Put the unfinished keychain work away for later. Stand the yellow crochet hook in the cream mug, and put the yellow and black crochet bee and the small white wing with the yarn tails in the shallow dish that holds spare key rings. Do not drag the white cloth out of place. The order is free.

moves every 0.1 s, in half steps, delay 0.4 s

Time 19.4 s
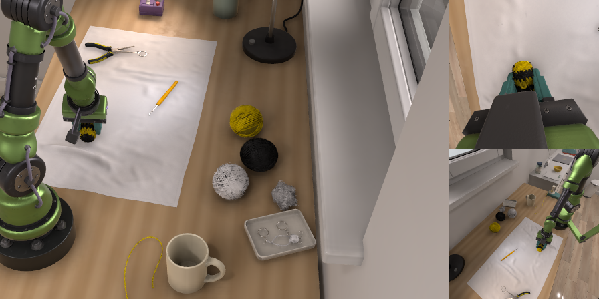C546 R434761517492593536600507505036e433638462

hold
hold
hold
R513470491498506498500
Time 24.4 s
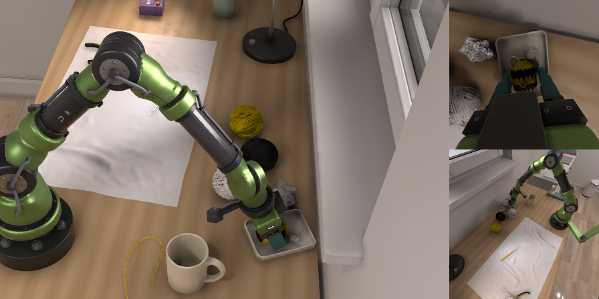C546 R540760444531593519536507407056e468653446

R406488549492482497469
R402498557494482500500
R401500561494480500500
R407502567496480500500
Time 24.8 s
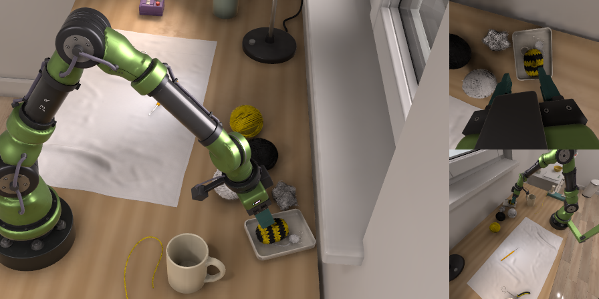C546 R533746447533593517539503408056e455644448

R412504574498480500500
R416504580498478500500
R422506585498478500500
R429506591500478500500
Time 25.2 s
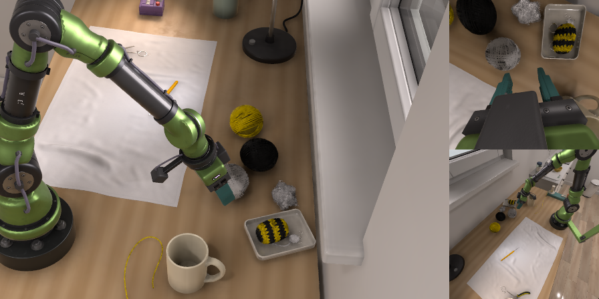C546 R513745459532593517551498414053e439637448

R435506598500478500500
R441508600502478500500
R446508602504478502500
R454508607504478500500
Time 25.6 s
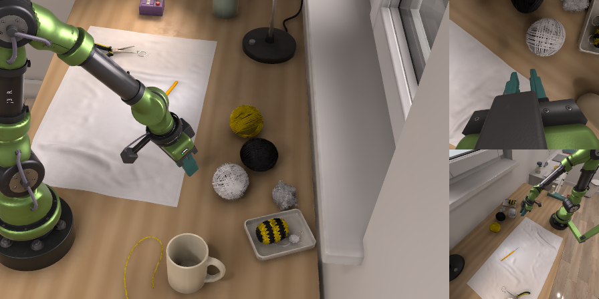C546 R493746478530593521565496424025e428634447

R458508609504478500500
R462510612506478500500
R468510612506480500500
R474510608506480500500
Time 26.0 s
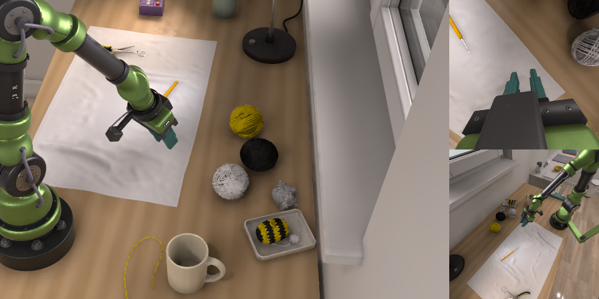C546 R482748496526593526576496435025e427635451

R479508601506482500500
R486506583506486500500
R489506561506490500500
R496502532504494500500
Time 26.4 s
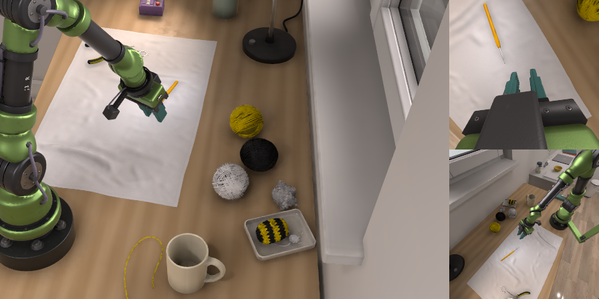C546 R473750523521592533586498449025e430637462

R499500510
hold
hold
R506528506
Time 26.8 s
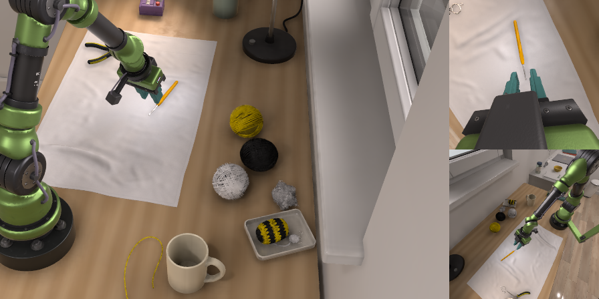C546 R470752539518591538590500457025e433642471

R509552513
R507556511
R504544506
R500526502
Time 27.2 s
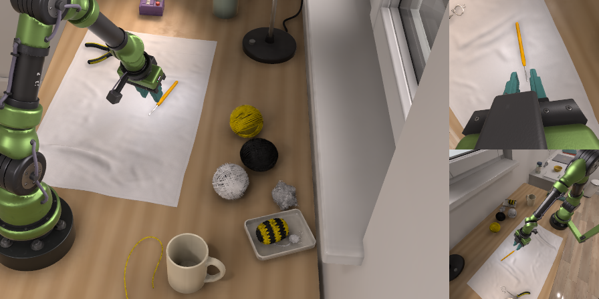C546 R470751539518591538591500458025e434642472

hold
hold
R500498500500500500475
hold
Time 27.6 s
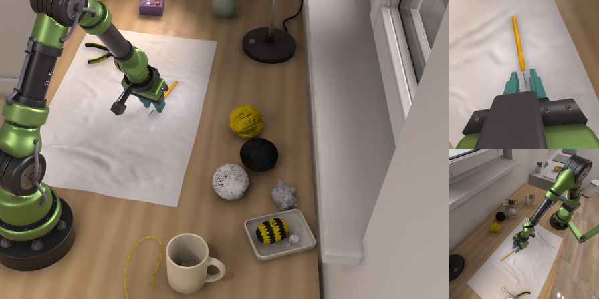C546 R472763541517591538591500458025e439647479

hold
hold
hold
hold
hold
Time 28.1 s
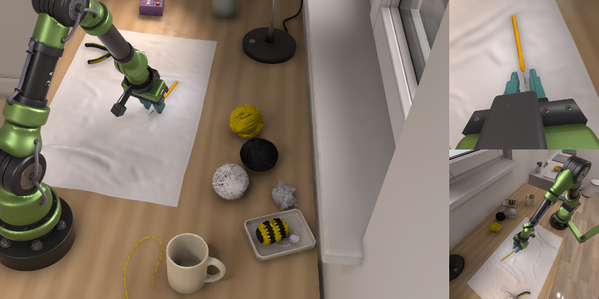C546 R472763541518591538591500458017e440648479

hold
R498480498
R496458494
R496450494
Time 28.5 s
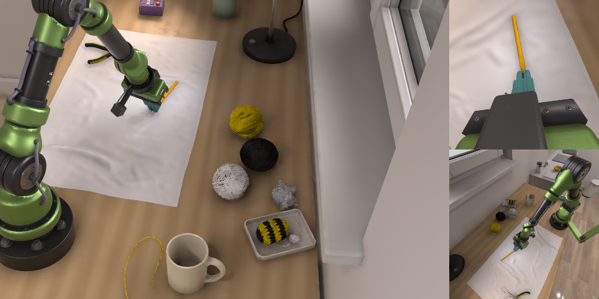C546 R472763541518591538591500458002e440648479

R496456496
R498472498
hold
hold
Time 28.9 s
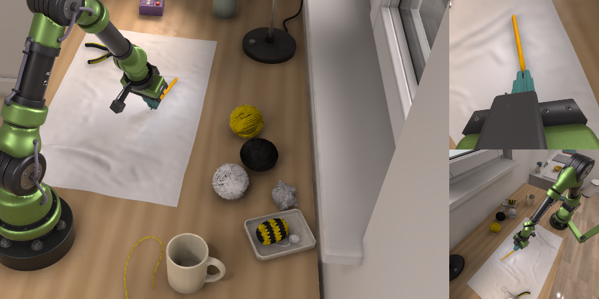C546 R471759541518591538591500458002e438645476

hold
R505468486496496496500
R512434469490490493500
R520418451485486491500
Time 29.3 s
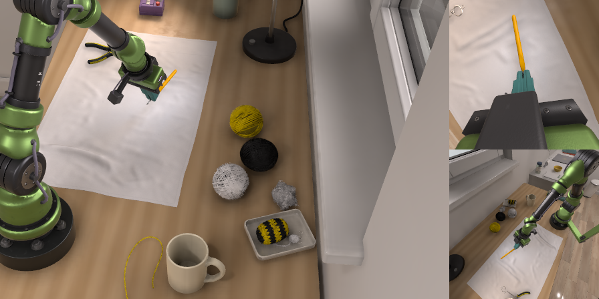C546 R471752540518591538591500458002e435642473

R527420438481482489500
R536432422477480486500
R543446409475478486500
R547462401473476486500
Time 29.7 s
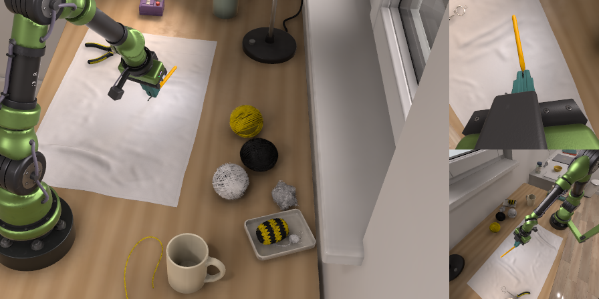C546 R471748538519591537591498460002e431640468

R548472397473476486500
R548478395471476488500
R544478395471474490500
R540478393471474490500
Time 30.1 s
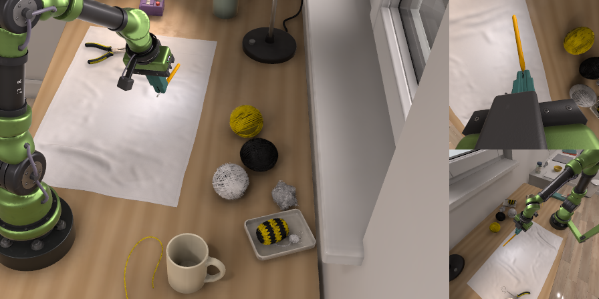C546 R479731521523594525596483476002e426635455

R536478390471476490500
R532478390469476492500
R530478390468476494500
R528478390470476494500
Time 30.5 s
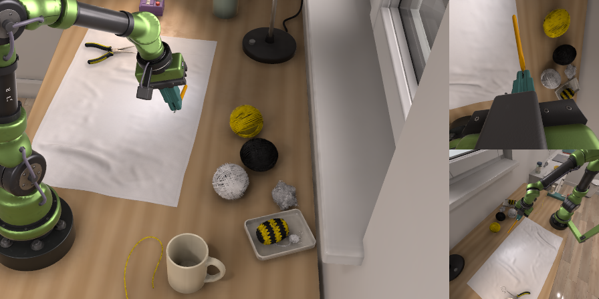C546 R488725499528595511596472498002e423634446

R526478388470476496500
R522478389468476496500
R520476389468476498500e482504469
R520476389468476498500
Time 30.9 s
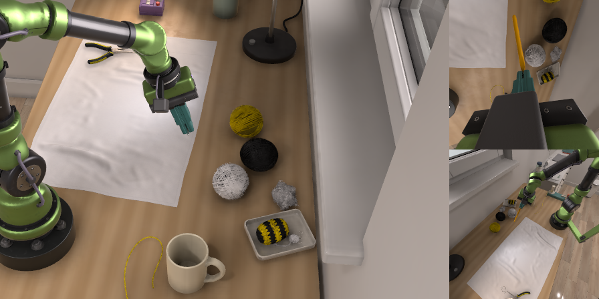C546 R495720476533594496592468522002e418633439

R518478389468478498500
R516478387468478500500
R514476387468478502500
R514476387468478502500
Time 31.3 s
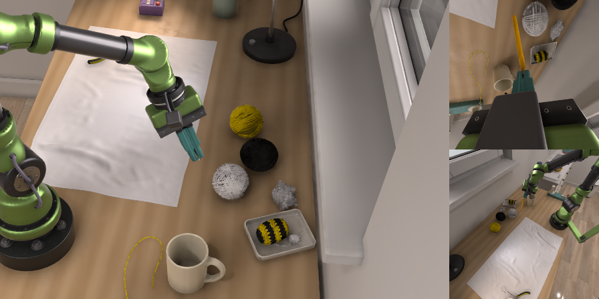C546 R500716453538591482585473545002e413634432

R512484393468480502500
R504514422476486502500
R497546456484492501500
R493568485492496499500
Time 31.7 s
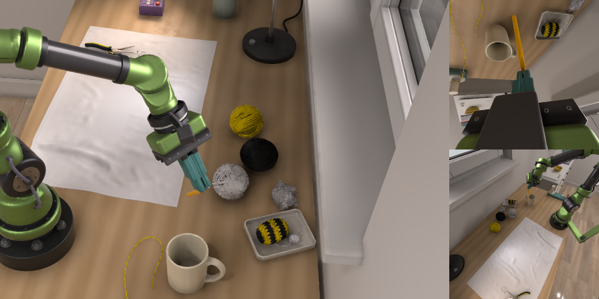C546 R503711429542585469576486563002e409635428

R492574501
R489576509
R489574509500500500500
R491564507
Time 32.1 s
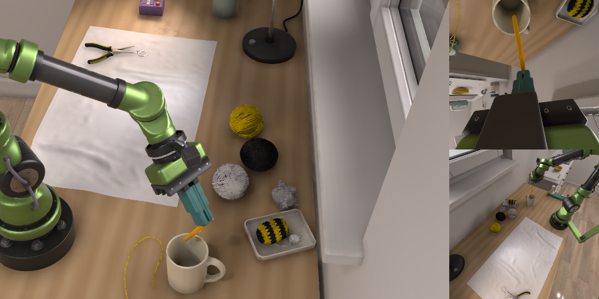C546 R505713412545579459569499573002e409635429

R493550508
R496528504
R498510502
hold
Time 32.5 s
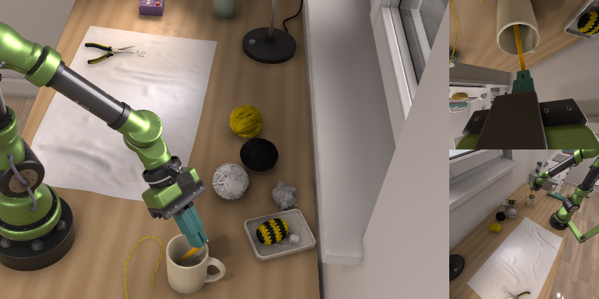C546 R503729413545579458568500573002e418633436

hold
R500500500500500500524
hold
hold
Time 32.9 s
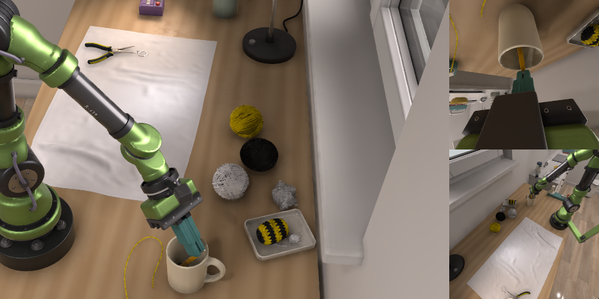C546 R502736414545579458568500573002e423633440

hold
hold
hold
R500496502
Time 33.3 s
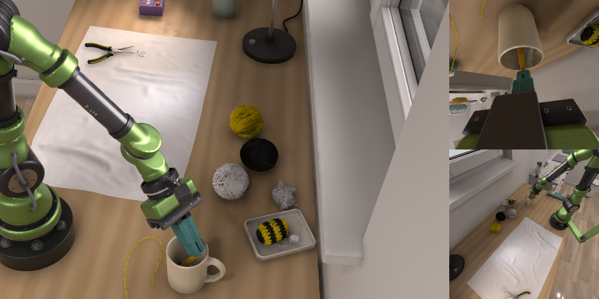C546 R502736414545579458568500573002e423633440

R489476511
R478454520
R476434522506500506500
R481424517509500511540
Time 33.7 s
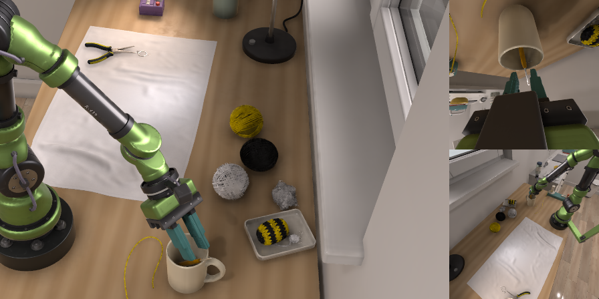C546 R502736414545579458568500573026e423633440

R489422511513500513540
R494430506513500515540e469512460
R496444504511500513540
R498458504507500509540
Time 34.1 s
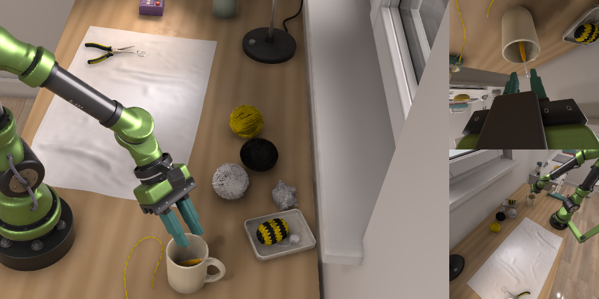C546 R499730416545579458568500573026e412634432

R500478500504500504537
hold
R500500500
hold
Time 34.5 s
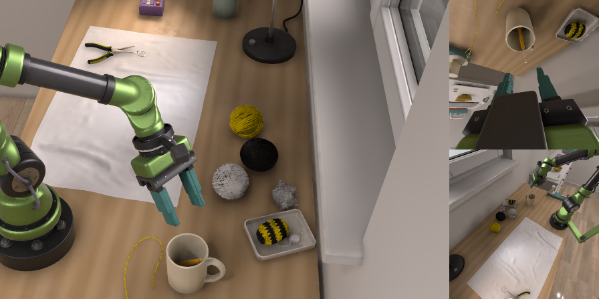C546 R496714419537586466568500573050e404636423

hold
hold
hold
hold
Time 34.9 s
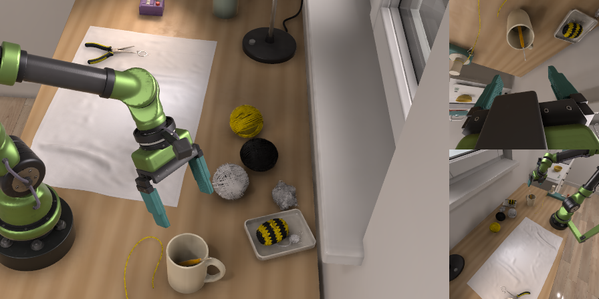C546 R496710419535588468568500573094e403637422

hold
hold
hold
hold
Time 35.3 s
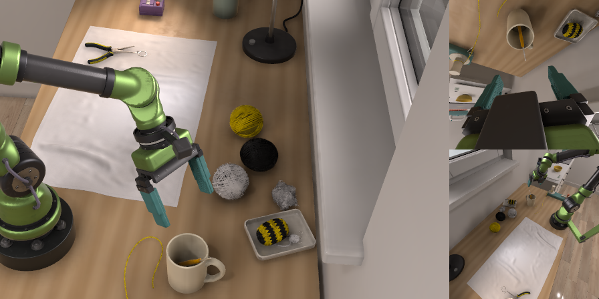C546 R496710419535588468568500573094e403637422

hold
hold
hold
hold
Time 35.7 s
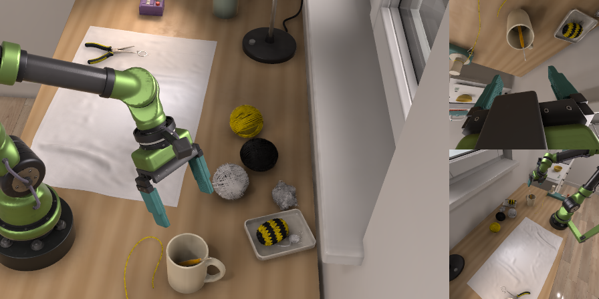C546 R496710419535588468568500573094e403637422

hold
hold
hold
hold
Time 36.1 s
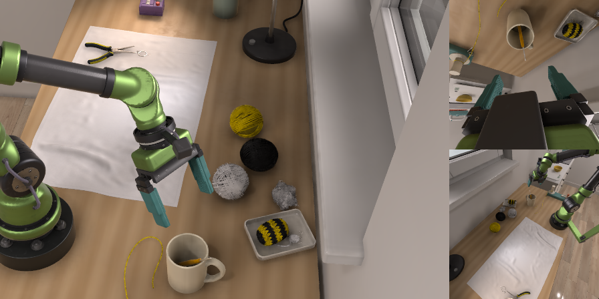C546 R496710419535588468568500573094e403637422

hold
hold
hold
hold
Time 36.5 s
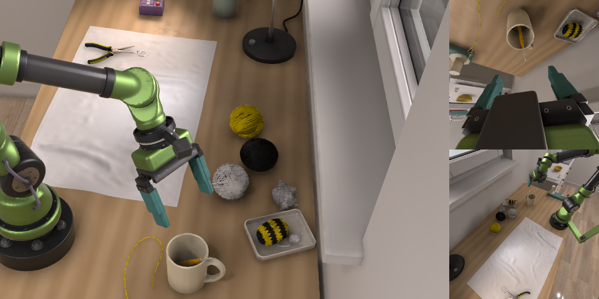C546 R496710419535588468568500573094e403637422

done
